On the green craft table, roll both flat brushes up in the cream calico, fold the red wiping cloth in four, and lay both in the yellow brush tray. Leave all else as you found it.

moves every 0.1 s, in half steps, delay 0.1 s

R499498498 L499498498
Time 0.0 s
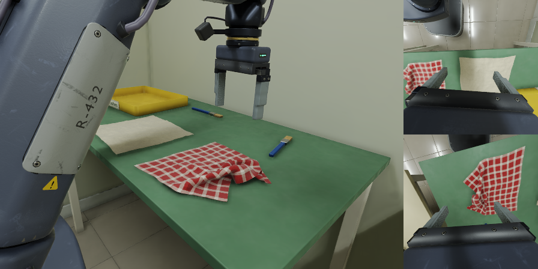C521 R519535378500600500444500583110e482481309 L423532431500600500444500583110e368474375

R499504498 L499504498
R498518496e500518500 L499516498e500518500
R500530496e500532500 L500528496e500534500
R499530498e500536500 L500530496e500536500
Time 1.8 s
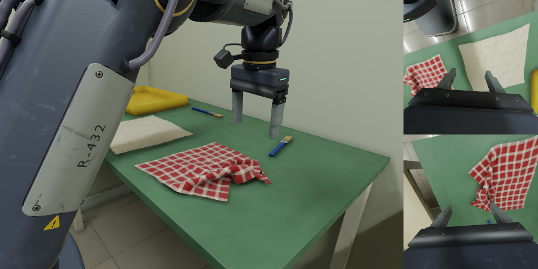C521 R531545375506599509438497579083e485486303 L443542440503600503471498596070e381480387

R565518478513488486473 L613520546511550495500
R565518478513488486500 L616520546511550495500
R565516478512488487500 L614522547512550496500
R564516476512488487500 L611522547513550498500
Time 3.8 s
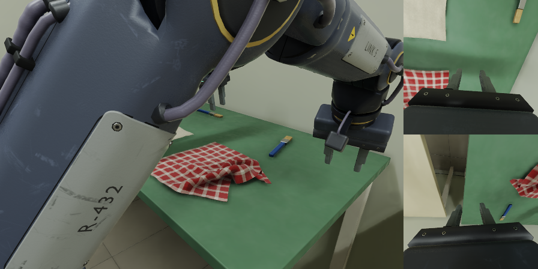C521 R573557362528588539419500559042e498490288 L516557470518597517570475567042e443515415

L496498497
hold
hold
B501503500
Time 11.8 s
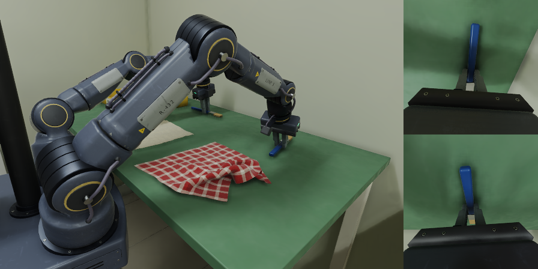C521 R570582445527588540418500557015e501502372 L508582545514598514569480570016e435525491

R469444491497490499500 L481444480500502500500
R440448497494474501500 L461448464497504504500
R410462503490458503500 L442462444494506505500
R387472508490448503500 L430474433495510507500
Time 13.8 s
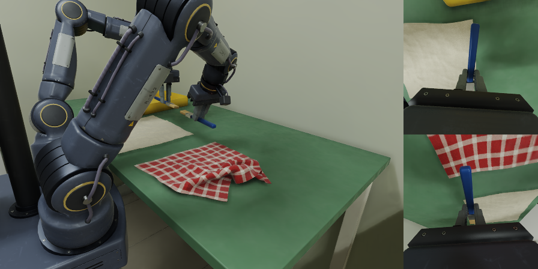C521 R498562450474588540417500445015e488489355 L464562502500600500584500555016e392486474

B487513505
B477523509
B469531512
L496500500 B462538514
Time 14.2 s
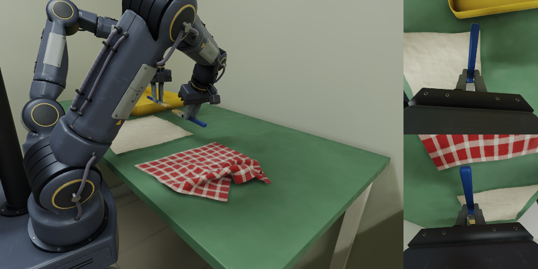C521 R487563453473588540418500443015e482489358 L452562505500600500582500557016e384486475

B458542516
B455545518
B455545518
B458542516
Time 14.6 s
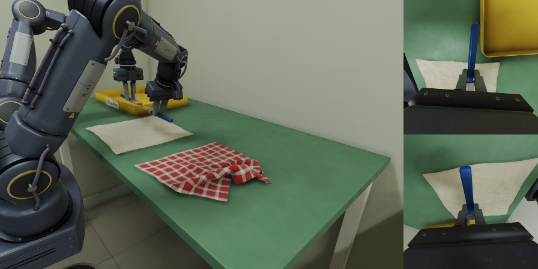C521 R458562462471588538421501439015e458489366 L421562512501600500580500561016e355486478

B461539515
R499498498 B468532513
B475525510
B484516506
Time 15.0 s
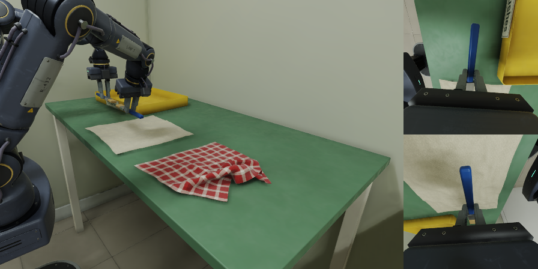C521 R433562468470588537423501436015e437489372 L394562516501600500577500564016e329486480

hold
hold
hold
hold
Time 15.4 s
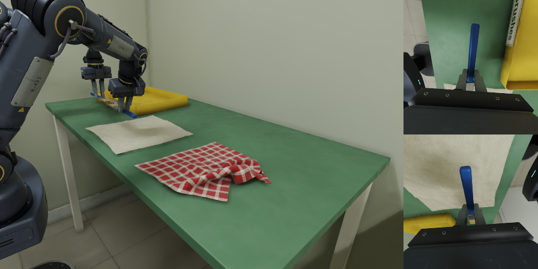C521 R430563469469588537423500436015e431489374 L390562517500600500577500564016e322486481

R495496498500500500500
hold
hold
R501502497
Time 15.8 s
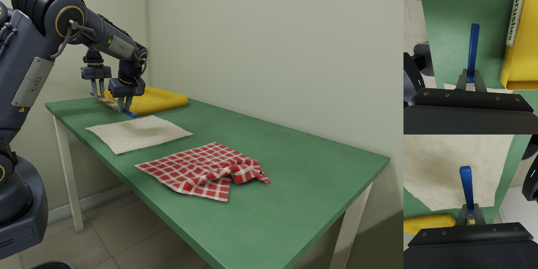C521 R429562469469588537423500436015e431489374 L390562517501600500577500564016e322486480

R503516496
R509538495
R516564492500498500500
R521580492
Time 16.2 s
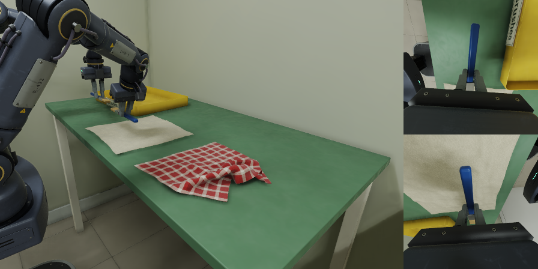C521 R431568469469588537424500435015e432490374 L390562517501600500577500564016e322486480

R516572492
R509552495
R503530496
R501516497
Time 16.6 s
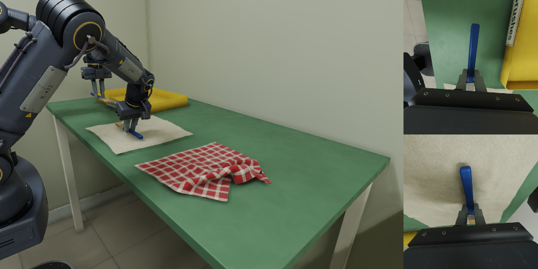C521 R434582468469588537424500435015e438494377 L390562517500600500577500564016e322486480

R499506498
hold
hold
hold
R499498498500500500515
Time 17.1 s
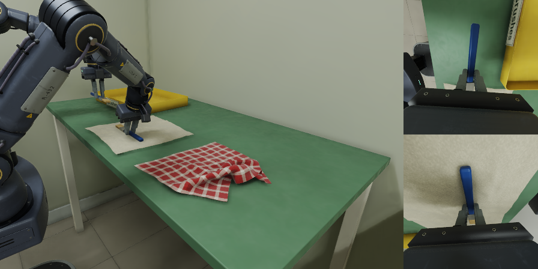C521 R434583467469588537424500435015e438495378 L390562517500600500577500564016e322486480

hold
hold
hold
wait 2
R501492497
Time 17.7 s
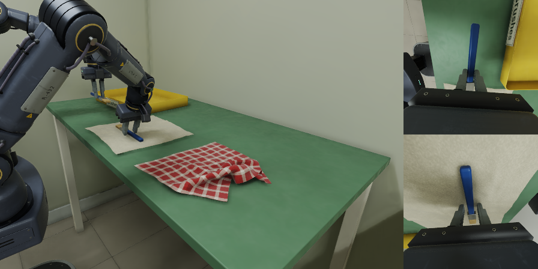C521 R434583467469588537424500435030e438495378 L390562517500600500577500564016e322486480

R503480496
R506466486497498499513
R511456469495498496500
R516458447491500491500 L506500490
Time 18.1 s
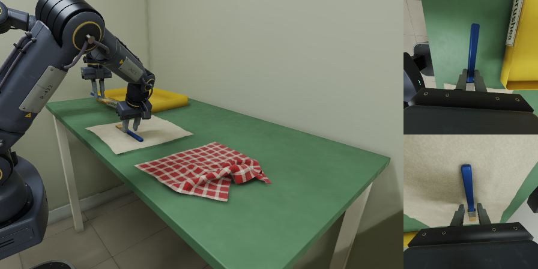C521 R435580466469588536424500435030e437494376 L390562517500600500577500564016e322486480

R516470422484500486500 L519502475
R517480406477500482500 L538506456
R520488398474500480500 L553510437
R521490395473500478500 L565514424
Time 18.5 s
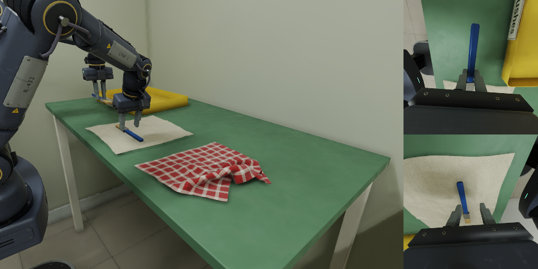C521 R438573452477594526424500435043e430487367 L394563512500600500577500564016e324486480

R521490395476500479500 L568514423
R520488398476500479500 L570514422
R518490408477500482500 L570512422500498500500
R511492434482500487500 L568512423
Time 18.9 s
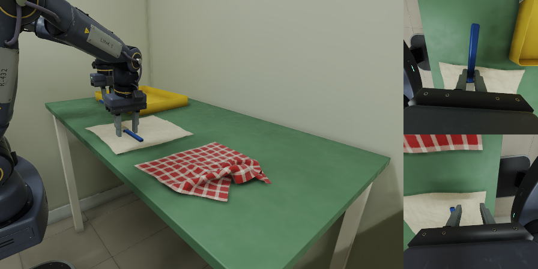C521 R443571430493599509424500435043e421482357 L408566496500600500577500564016e334487480

R506496459489500492500 L567514421
R503498479494500496500 L567514421
L567514425
R499498498499500498500 L560520433
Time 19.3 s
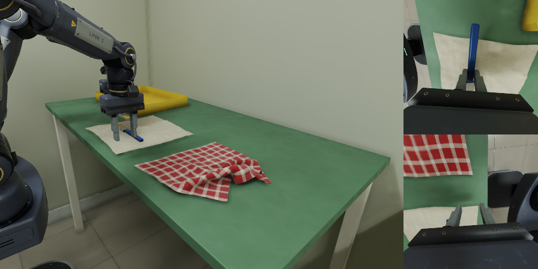C521 R445570420499600500424500435043e417481353 L423570480500600500576500565016e347490478

R498498501 L545530448
L525536469
L509538487
L500530496
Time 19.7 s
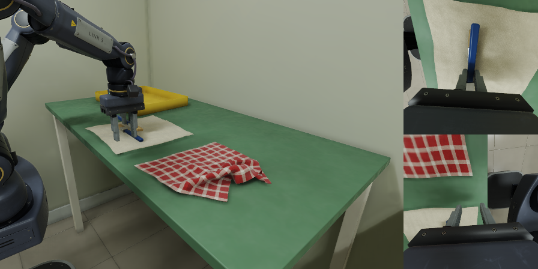C521 R445570420500600500424500435043e417481353 L433576469500600500576500565016e358494475

L497518499
L498508501
L498504501
hold
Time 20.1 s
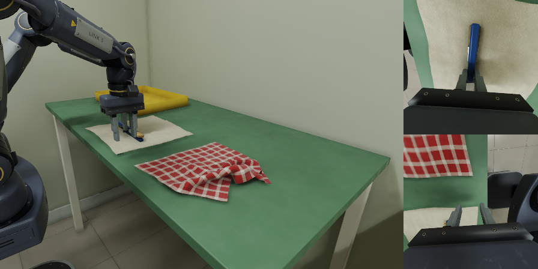C521 R445570420500600500424500435043e417481353 L434580468500600500576500565016e360495475

hold
hold
hold
hold
hold
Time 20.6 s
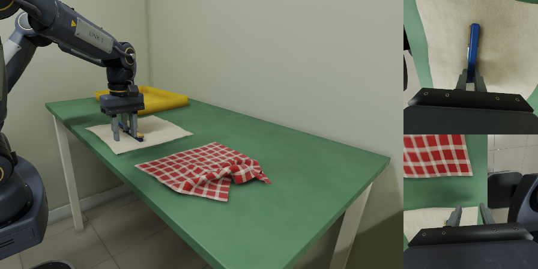C521 R445570420500600500424500435043e417481353 L434581468500600500576500565016e360495475

L498498501
hold
hold
hold
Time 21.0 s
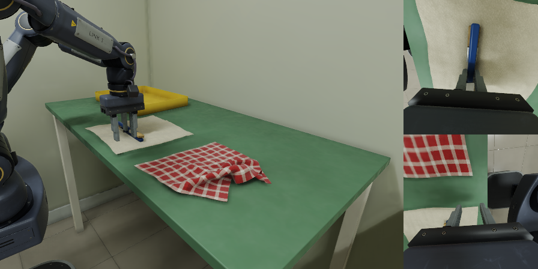C521 R445570420500600500424500435043e417481353 L434581468500600500576500565016e360495475

hold
L497500499500500500514
hold
hold
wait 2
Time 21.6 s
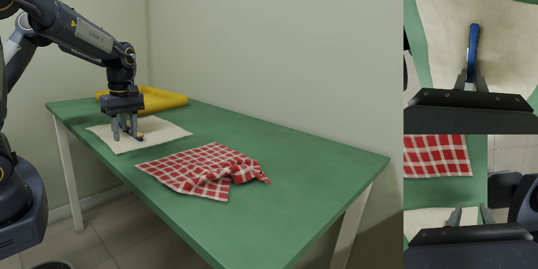C521 R445570420500600500424500435043e417481353 L433581468500600500576500565029e360495475

hold
R490500507 L497492499
R479500520 L497480499
R462498540 L489466501502498499513
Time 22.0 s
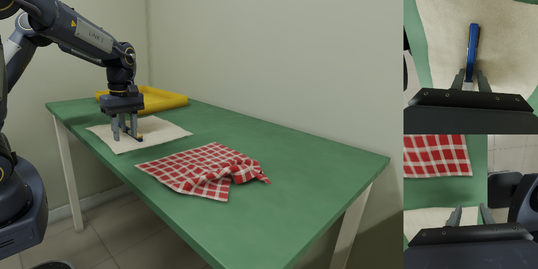C521 R445570421500600500424500435043e417481354 L433580468500600500576500565030e360495475

R446498561 L474458502
R442498563 L445460503
R455498548 L416472507
R472498528 L395482509
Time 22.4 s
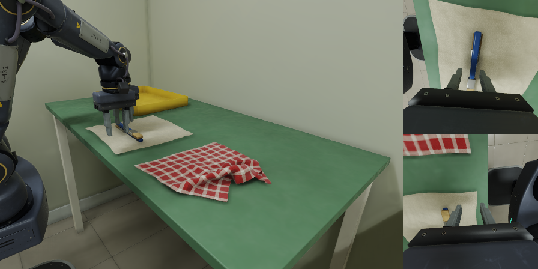C521 R435570431500600499424500435043e419482361 L428573469500600501575499566043e353491475

R486500512 L386488511
L398492507
L426494504
L457498504
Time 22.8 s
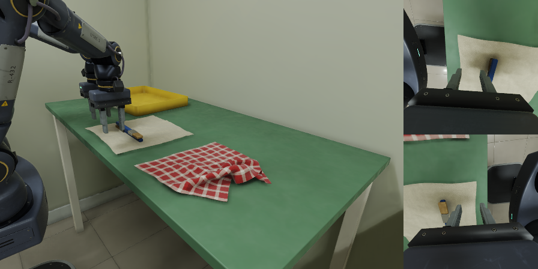C521 R431570435500600500424500435043e420482364 L406570471501600501575499566043e333483473

L483498502
hold
hold
R499498498
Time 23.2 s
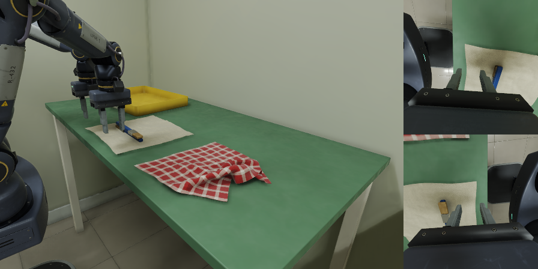C521 R432570435500600500424500435043e420482364 L401570471500600501575499566043e328482473

R499504498 L499506498
R499518498 L499518498500502500500
R501536497500502500500 L499536498
R501552497 L499552498498504501500
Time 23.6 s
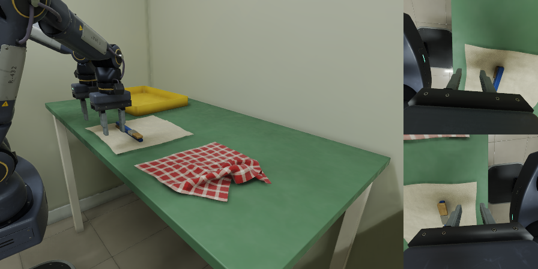C521 R432573435500600500424500435043e421482364 L401573471500600500576500565043e329483473

R502554499503502501500 L499556498
R500548500 L499548498
R499532498500502500500 L501532497
R498518496 L499518498
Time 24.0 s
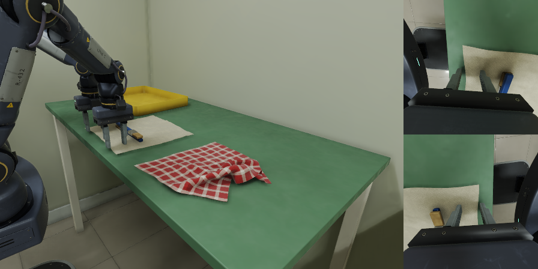C521 R432584435499600500423500436043e424484368 L401584471499600500577501564043e334485475

R499506498 L497508499
hold
hold
R497502499500500500460 L498504501500500500460
R497502499500500500460 L497504499500500500460
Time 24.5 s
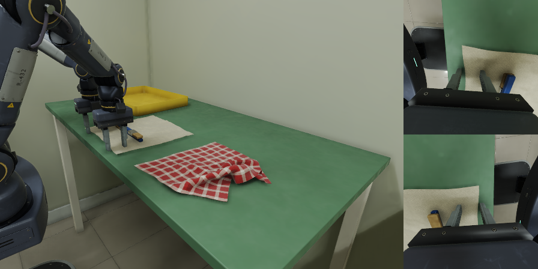C521 R432585435500600500423500436043e424484369 L401585471500600500577500564043e335485476

R497502499500500500460 L497504499499500503460
hold
R498502496498500501490
R498502496498500501492 L496504497498500501490
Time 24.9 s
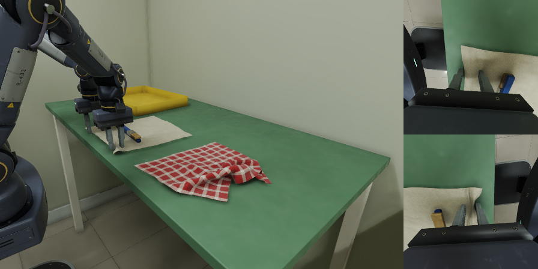C521 R432585435500600501423501436016e424484369 L401585471500600500577500564029e335485476

R499502498498500501490 L496504497498500501493
R499502498498500501490 L497504499500500500495
R499502498500500500490
hold
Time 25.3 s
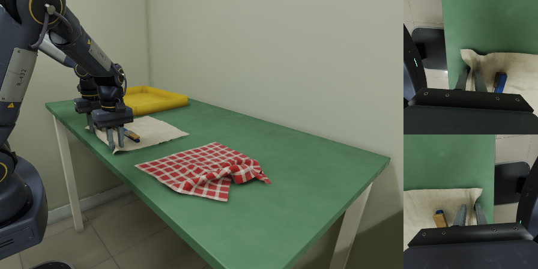C521 R432585435500600500423500436021e424484369 L401585471500600500577500564019e334485476

R498502496499500503495 L497504499499500503500
R498502496499500503495
R496502497500500500495 L496504497
hold
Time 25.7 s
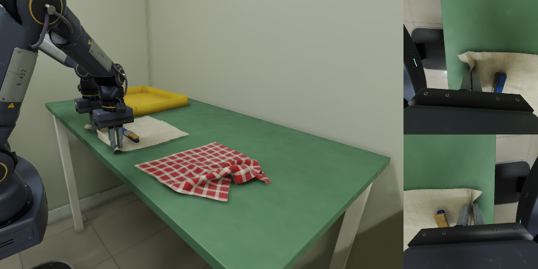C521 R432585435499600501423500436011e425484369 L401585471500600500577500564002e335485476

hold
hold
hold
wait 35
R502494499497500504500 L499496498497500504500
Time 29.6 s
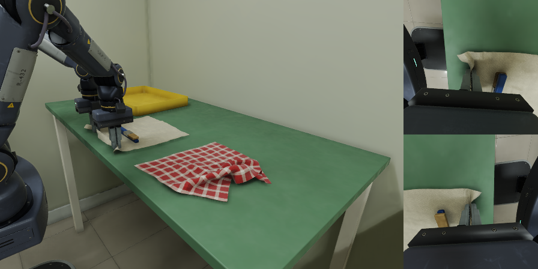C521 R432585435500600501423500436003e424484369 L401585471500600500577500564002e335485476

R505484502494500505500 L501484502496502505500
R510470506491500509495 L509470509491502509500
R513460512488500513500 L515458512488500513500
R520458517485500519500 L521458519485500519500
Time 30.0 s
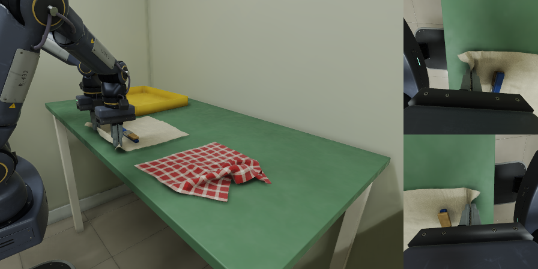C521 R433582436496600497423495436002e425485370 L402582472497600497577505563002e335486477

R523464519482500523500 L524464521482500523500
R524476521479500524500 L527476522481500523500
R523486519479498524500 L527486522480500526500
R525494519480500526500 L525494523480500526500
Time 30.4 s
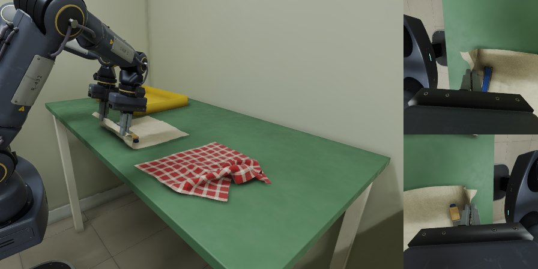C521 R438574440481597484425476438002e431490378 L407574476482597484575524561002e345491481

R525500519480500526500 L524500521480500526500
R523506519477500525500 L524504521480500526500
R521510519479500524500 L524510521479500524500
R520512517481500523500 L523514518483500520500
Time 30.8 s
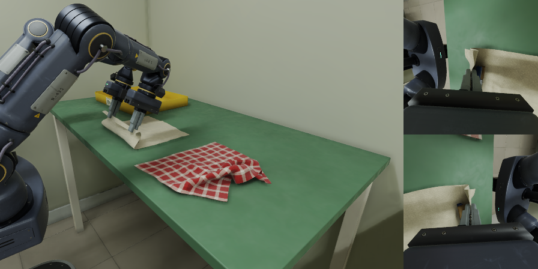C521 R444574445463588470432452444002e439500391 L413574481463588470568547556002e360502486

R518512513483500520500 L519512515488500515500
R513510509487500514500 L514508511494500510500
R507506505493500508500 L508506507
L501502502500500500500
